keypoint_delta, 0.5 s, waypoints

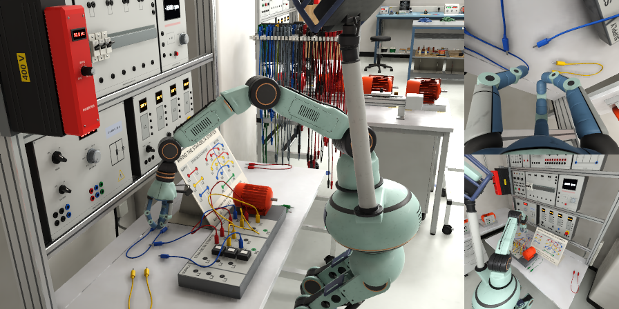R -266 754 1349, -20 96 -20, -12 -23 -97, 18, tips 0 -34 146, 7 4 146, -9 5 147. Base. Camera 881, -1 36 93, 100 3 0

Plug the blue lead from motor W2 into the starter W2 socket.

R465563536530501542562519552i500500500m500500500 B500500500
